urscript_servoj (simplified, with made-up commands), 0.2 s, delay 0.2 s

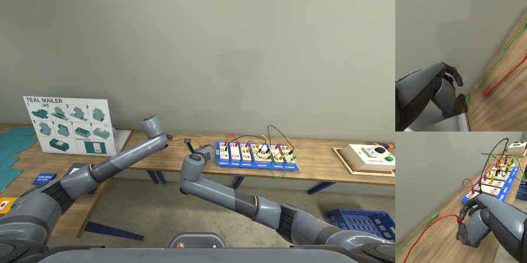R joints 20 19 -64 105 -24 -96 156, 514 -15 63, 63 33 -70, 32 -93 -15, 0, tips 16 36 108, 25 56 109, 6 45 63, -14 43 56. L joints 29 46 -48 104 -2 -79 44, 621 251 98, 15 51 -85, -99 7 -13, 9, tips 17 -29 107, 26 -64 109, 6 -44 75, -13 -40 67. Torso joints 720. Base. Head 0 48. Camera 129 0 624, 67 0 -74, 0 -100 0
right: servoj([0.3414, 0.3319, -1.1131, 1.8355, -0.4238, -1.6826, 2.7151])
right: rq_move(255)
right: set_thumb([0.016, 0.036, 0.108])
right: set_index([0.025, 0.056, 0.109])
right: set_middle([0.006, 0.045, 0.063])
right: set_ring([-0.014, 0.043, 0.056])
left: servoj([0.5030, 0.7958, -0.8387, 1.8131, -0.0266, -1.3786, 0.7727])
left: rq_move(231)
left: set_thumb([0.017, -0.029, 0.107])
left: set_index([0.026, -0.064, 0.109])
left: set_middle([0.006, -0.044, 0.075])
left: set_ring([-0.013, -0.040, 0.067])
set_torso([0.720])
set_base([0.000, 0.000, 0.0000])
set_head([-0.0015, 0.8361])

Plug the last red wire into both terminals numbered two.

right: set_thumb([0.020, 0.049, 0.101])
right: set_index([0.024, 0.045, 0.102])
left: servoj([0.5010, 0.7740, -0.9351, 1.6981, -0.1896, -1.3046, 0.8039])
left: rq_move(225)
left: set_thumb([0.017, -0.027, 0.107])
left: set_index([0.025, -0.065, 0.109])
left: set_middle([0.006, -0.044, 0.074])
left: set_ring([-0.013, -0.040, 0.066])
set_base([0.000, 0.000, 0.0001])
